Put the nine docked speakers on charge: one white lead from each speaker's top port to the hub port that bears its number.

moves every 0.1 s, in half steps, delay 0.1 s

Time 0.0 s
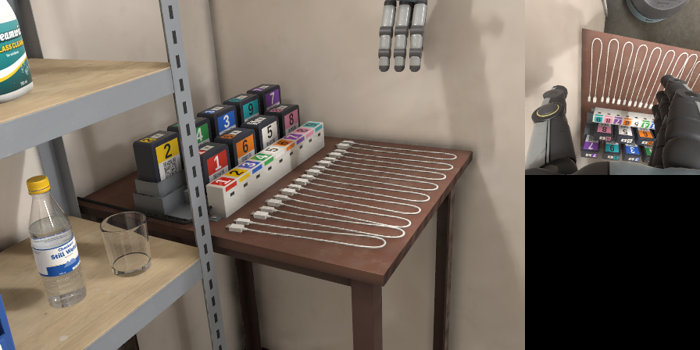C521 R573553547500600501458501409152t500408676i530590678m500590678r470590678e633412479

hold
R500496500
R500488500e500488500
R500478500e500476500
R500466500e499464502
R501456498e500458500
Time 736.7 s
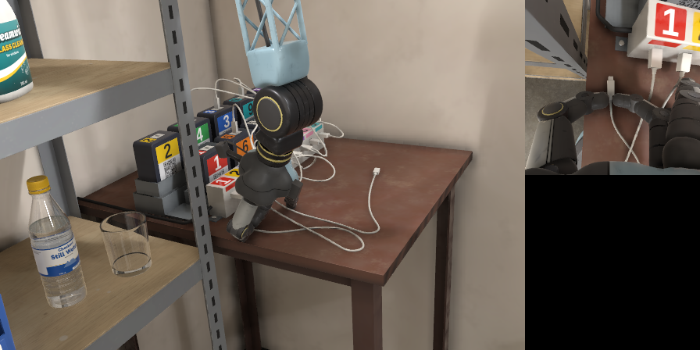C521 R484615482469589533551486585004t500483658i530612667m500510661r470609669e503438465

hold
Ri500506495r500512491
Ri500507494r500512490
Ri500508493r500507494
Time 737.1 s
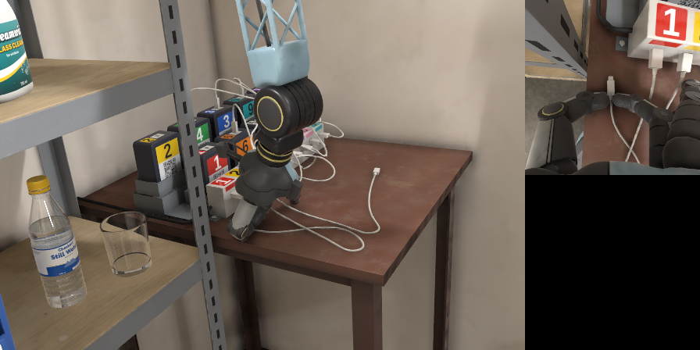C521 R484615482469589532551487585004t500483658i530617663m500510662r470620661e504438466

Ri500508493r500504497
hold
hold
hold
R501496498
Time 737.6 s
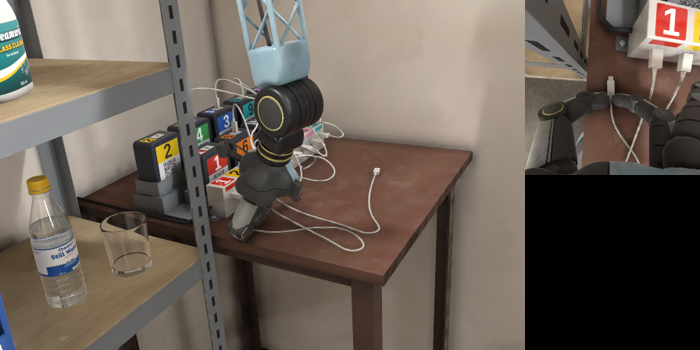C521 R484615482468589532551487585004t500483658i530626656m500510662r470625656e504438467

R504484497
R506468501
R511452510
R517434524
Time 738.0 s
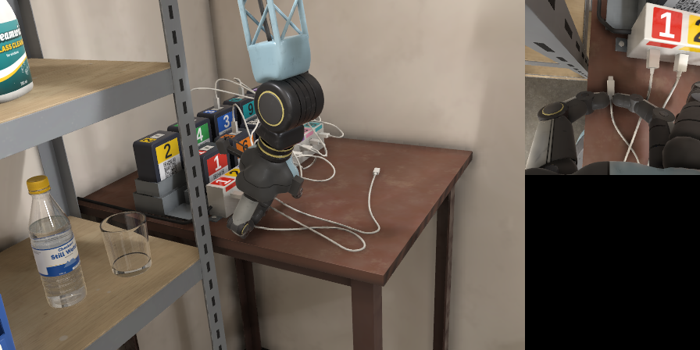C521 R484612482468589532550487585004t500483658i530626656m500510662r470625656e505435467

R522426536
R519442538489506495500
R513466533480512490500
R503484530473514487500
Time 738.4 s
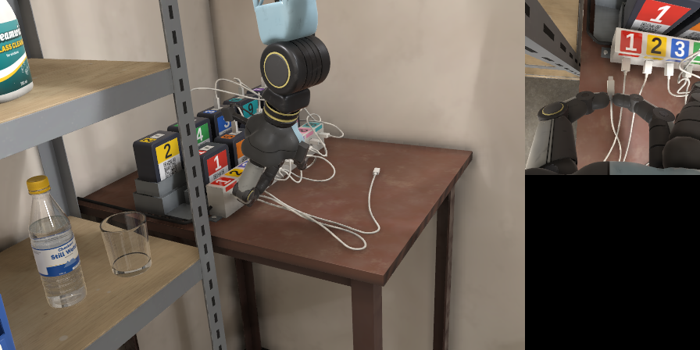C521 R489598488471591529552490585004t500483658i530626656m500510662r470625656e512419475

R499492529470516483500
R493496528471516481500
R489500526473516478500
R484504523477516475500
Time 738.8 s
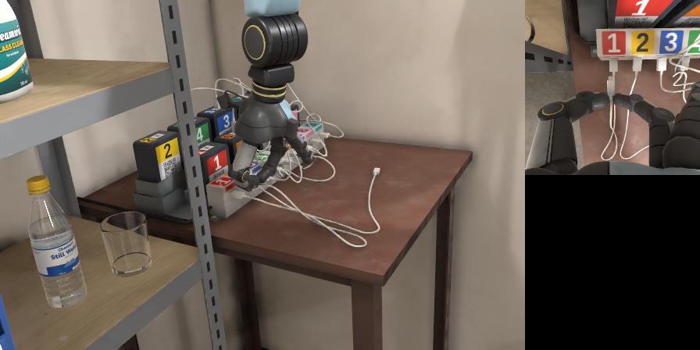C521 R489597494484598514561499579004t500483658i530626656m500510662r470625656e516416478

R481504524481516471500
R478504522487516469500
R474504521490516470500e447552413
R473502518492514471500e458556432
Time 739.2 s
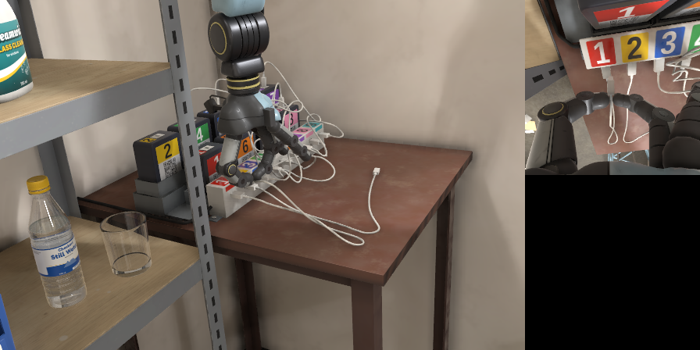C521 R486598498502600502568497573004t500483658i530626656m500510662r470625656e509420467

R478500518495512475500
R480496513498506490500
R484492510502502505500
R488488510505500513500
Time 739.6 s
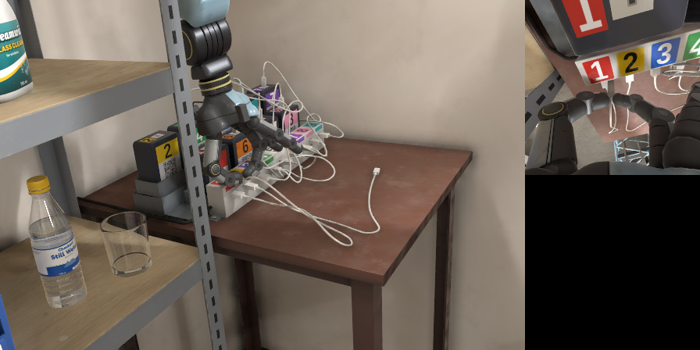C521 R481598501516599498573490567004t500483658i530626656m500510662r470625656e503428458

R491490509506498514500
R491496504508498511500
R491498504507500508500
R495498502504500504500
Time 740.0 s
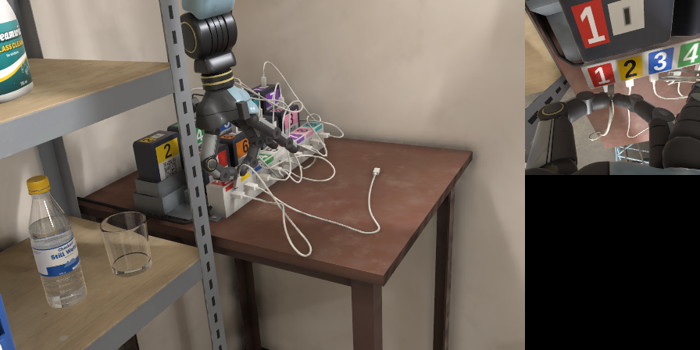C521 R479596502509600501573493568004t500483658i530626656m500510662r470625656e504425460

hold
R507492495
R515484492499502502500
R518474491496510503500
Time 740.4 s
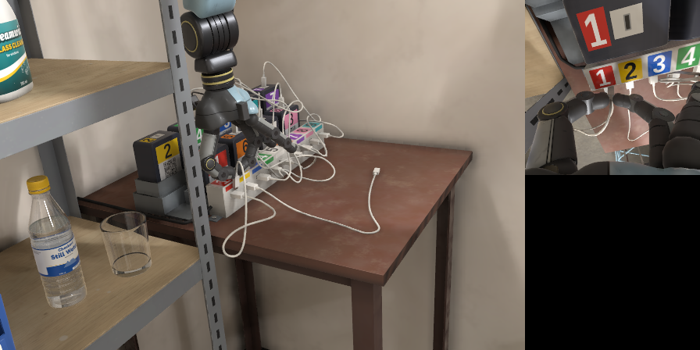C521 R479595502507600503573493567004t500483658i530626656m500510662r470625656e505422459

R519468494495518502500
R513466497492528503500
R510468498487534503500
R505466503484536501500
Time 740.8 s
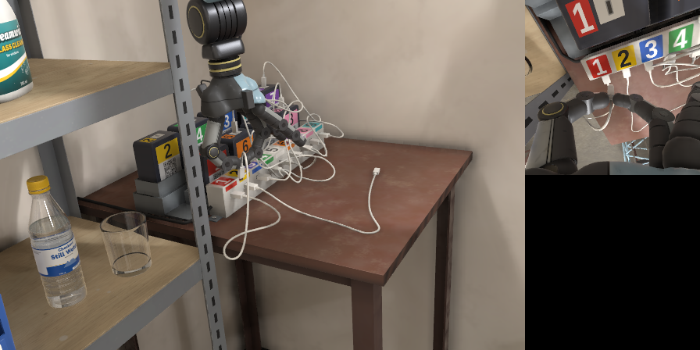C521 R482589501504600498583497556004t500483658i530626656m500510662r470625656e509415463

R507468504480534499500
R503468504480532499500
R502472505482530500500
R500482504487520500500
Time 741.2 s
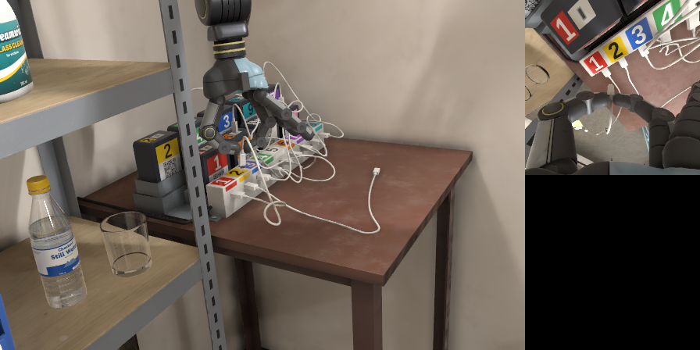C521 R483582501502599485594503535004t500483658i530626656m500510662r470625656e513411470

hold
hold
hold
hold
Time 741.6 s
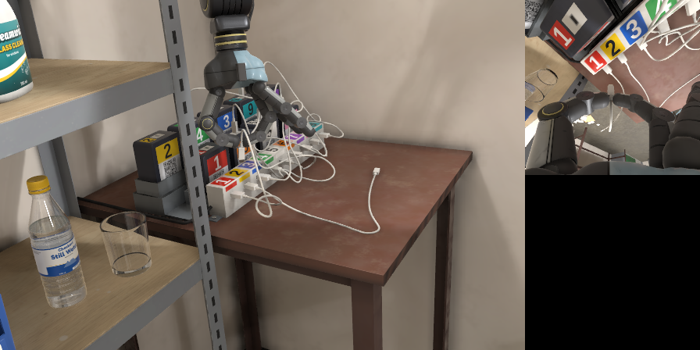C521 R483581501501598481596504529004t500483658i530626656m500510662r470625656e514411472

hold
hold
hold
hold
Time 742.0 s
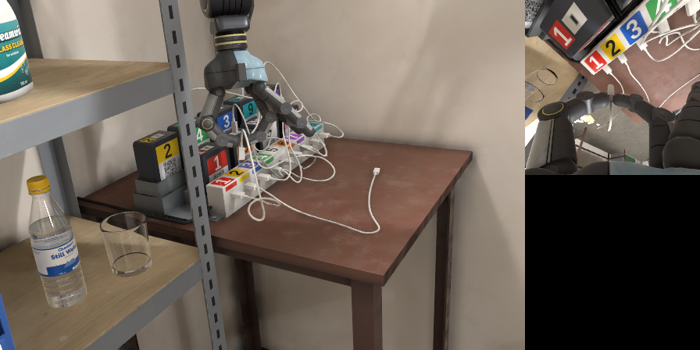C521 R483581501501598481596504529004t500483658i530626656m500510662r470625656e514411472

hold
hold
hold
R497488505494514499500
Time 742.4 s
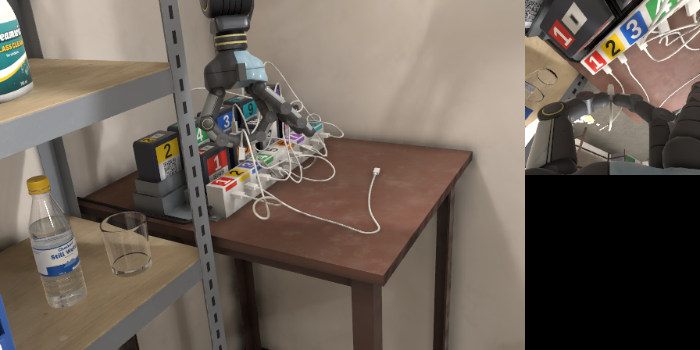C521 R483581501501598481596504529004t500483658i530626656m500510662r470625656e514411472

R497476510487528498500
R496470518484536496500
R494472517484536496500
R488474519486536497500
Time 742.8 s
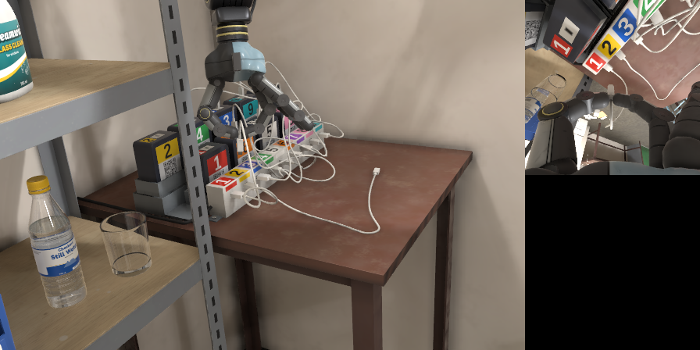C521 R483577503499596473599504510004t500483658i530626656m500510662r470625656e516410475

R488476521488536496500
R486480524490538497500
R483484525492538498500
R480490526495538497500
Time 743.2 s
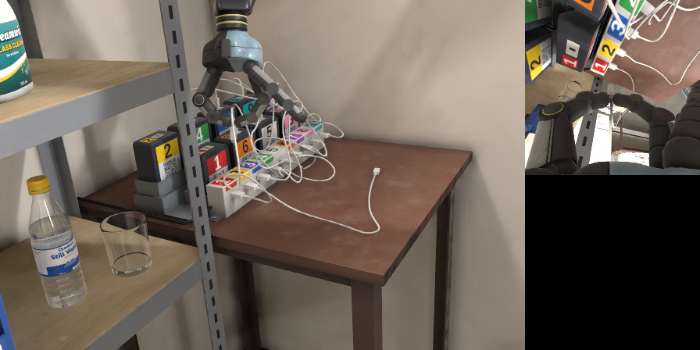C521 R479572508492594467598501481004t500483658i530626656m500510662r470625656e519410479

R480494526495538497500
R479498525496538498500
R477502529500536500500
R470508534502528501500
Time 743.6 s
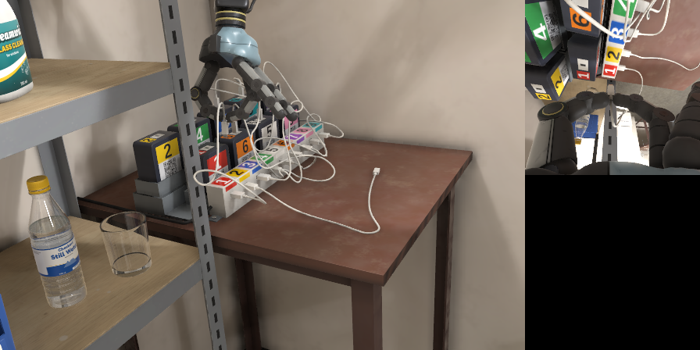C521 R475571513486593467591499458004t500483658i530626656m500510662r470625656e519411481

R464514540502520501500
R470522534
R479528523
R490520511
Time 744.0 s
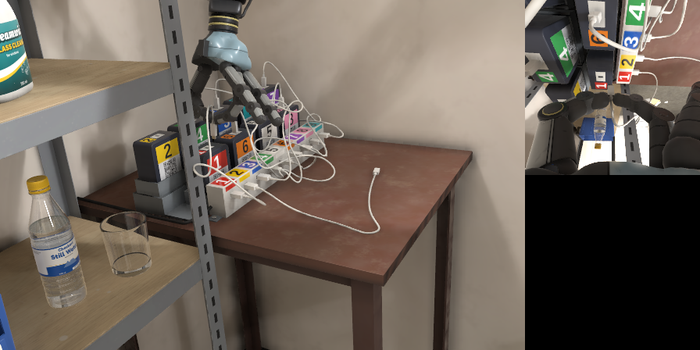C521 R469575520482593469585499448004t500483658i530626656m500510662r470625656e517418483

hold
R500500500
R503500499
hold
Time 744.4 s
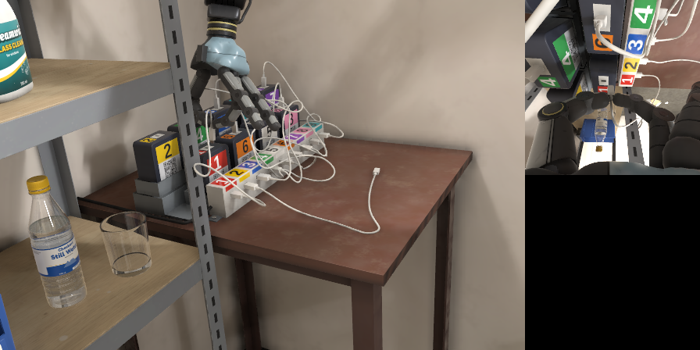C521 R468576520482593469585500448004t500483658i530626656m500510662r470625656e517419484

hold
hold
R487502504503500495500
R476504508504498487500
R475510505504496487500
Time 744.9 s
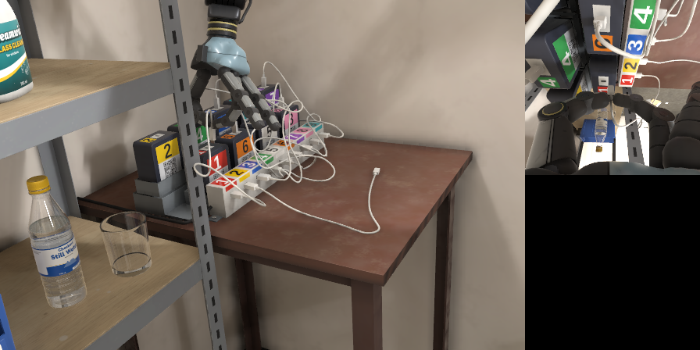C521 R467576522484594471585499448004t500483658i530626656m500510662r470625656e515421481

R485512504504498491500
hold
hold
hold
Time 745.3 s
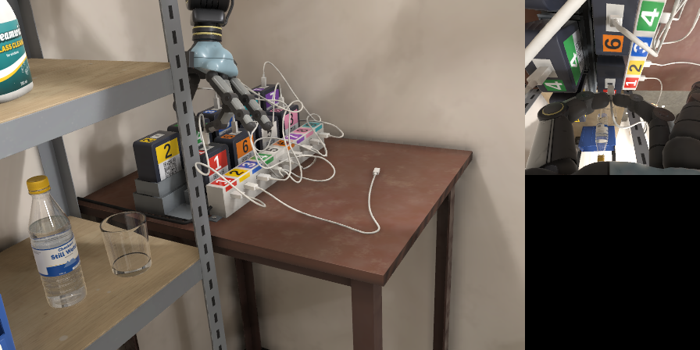C521 R464578522490595472586495449004t500483658i530626656m500510662r470625656e512425478

R498500499
hold
hold
hold
R498500499
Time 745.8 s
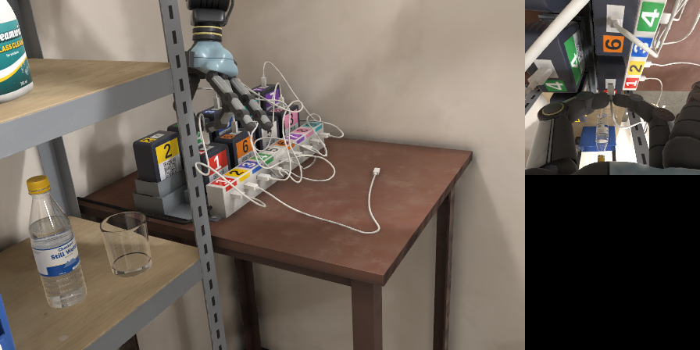C521 R464578522489596472586495449004t500483658i530626656m500510662r470625656e512425478

hold
R498502499
hold
hold
hold
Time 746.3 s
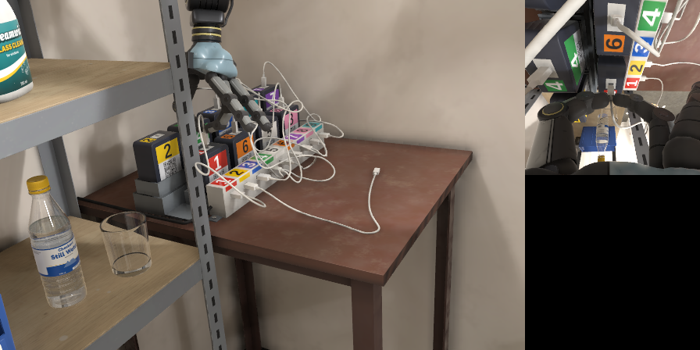C521 R464578522489596472586495449004t500483658i530626656m500510662r470625656e512425478

hold
R500500500
R500502500
hold
R502502501
R500504500
R500506500
R500506500
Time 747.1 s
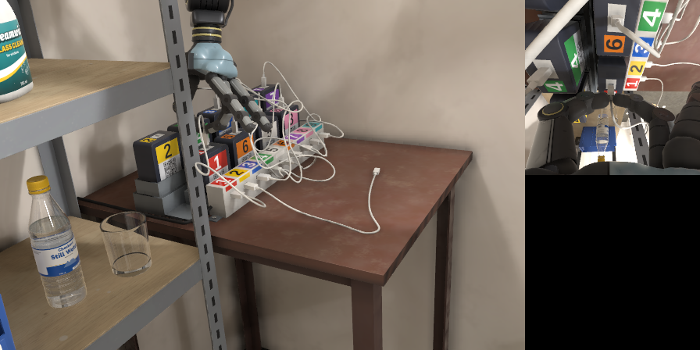C521 R464579522489596472586495449004t500483658i530626656m500510662r470625656e512425479

R500506500
hold
hold
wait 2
R503502499
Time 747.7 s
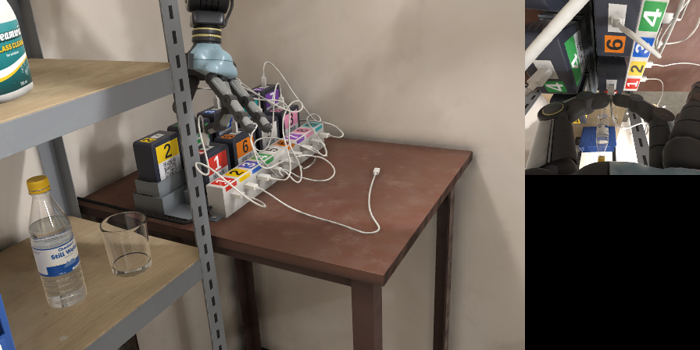C521 R464579522489596472586495449004t500483658i530626656m500510662r470625656e512426479

hold
hold
hold
hold
R503504499
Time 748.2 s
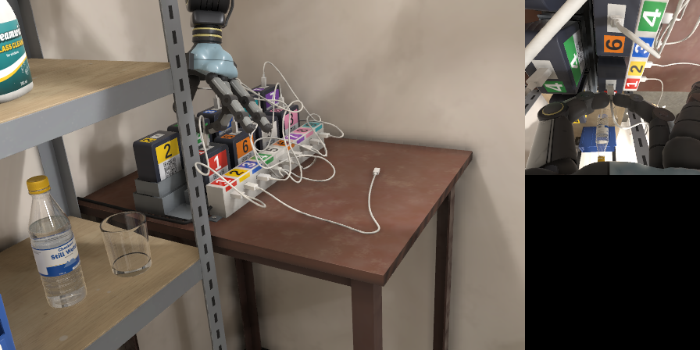C521 R464579522489596472586495449004t500483658i530626656m500510662r470625656e512425479

R503506499
hold
R500506500
hold
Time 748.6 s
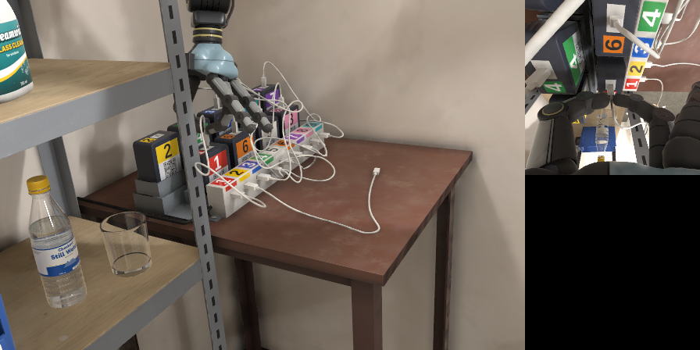C521 R464579522489596472586495449004t500483658i530626656m500510662r470625656e512425479

hold
hold
R500510500
R500512500
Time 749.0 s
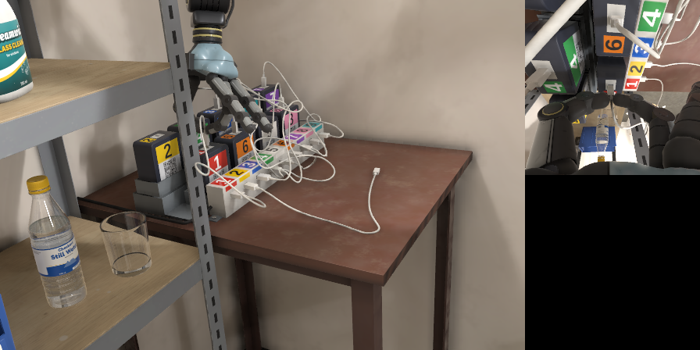C521 R464579522489596472586495449004t500483658i530626656m500510662r470625656e512425479

R500514500
R500516500
R501516498
R501518498
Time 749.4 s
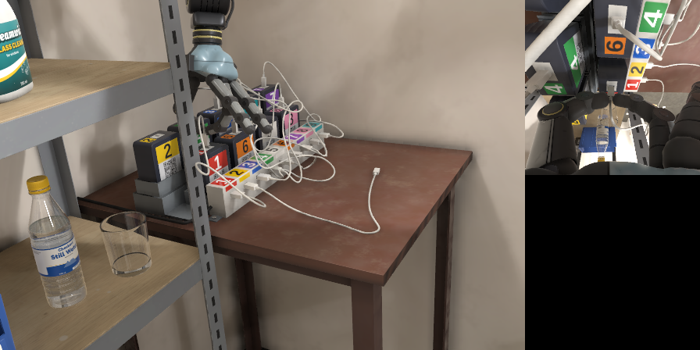C521 R464580522489596473586495449004t500483658i530626656m500510661r470625656e512426479

R501520498
R504520497
R504518497498500499500
R503516495t500512493
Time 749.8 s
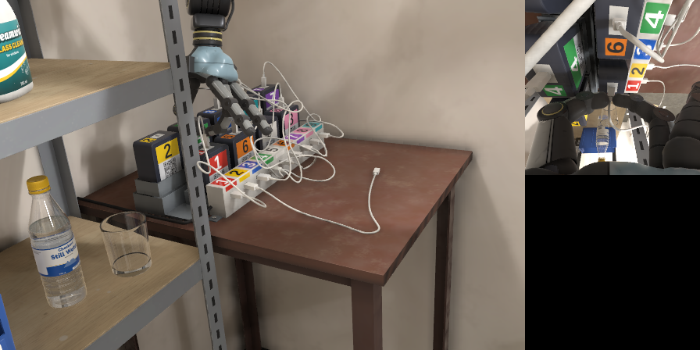C521 R464581523489596473586495449004t500482658i530626656m500510661r470625656e512427479

R502512496m500480488
R503508495
R502504496
R502500496
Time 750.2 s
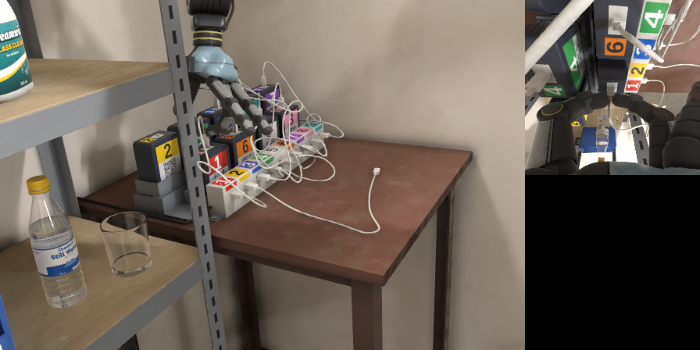C521 R464581522489595472586495449004t500482658i530626656m500510661r470625656e512427480

hold
hold
hold
R503504499
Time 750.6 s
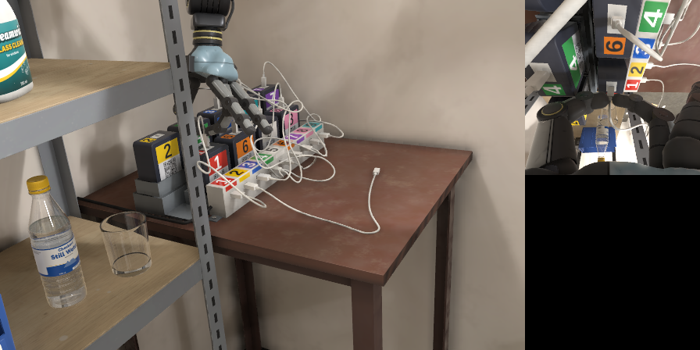C521 R464580522489595472586495449004t500482658i530626656m500509661r470625656e512426479

R504504497
R504506496
R504510496
R504512497
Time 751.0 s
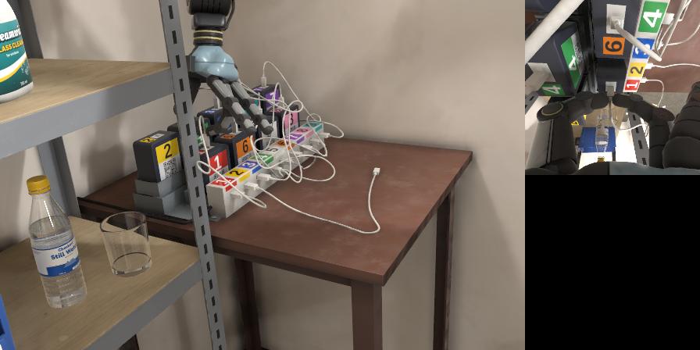C521 R464580522489595472586495449004t500482658i530626656m500510661r470625656e512426479

R504516497
R502518496
R503522495
R503522495
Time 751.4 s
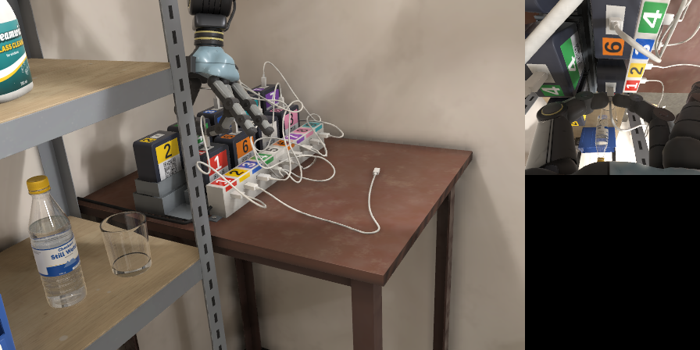C521 R464581522489595472586495449005t500482658i530626656m500510661r470625656e512426480

R503524495
hold
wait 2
R502514496
R501510498
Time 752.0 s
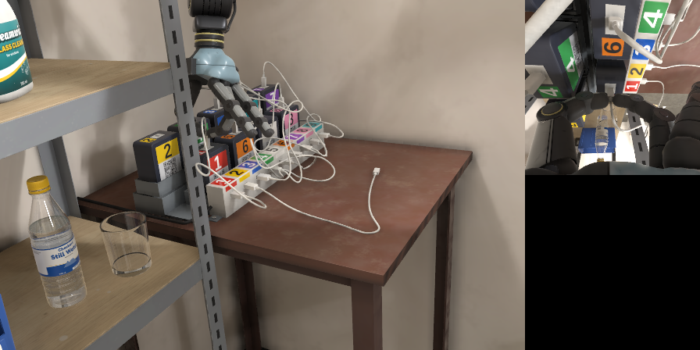C521 R464581522489595472586495449005t500482657i530626656m500510660r470625656e512427480

R501506498
R501504498
R500504500
hold
hold
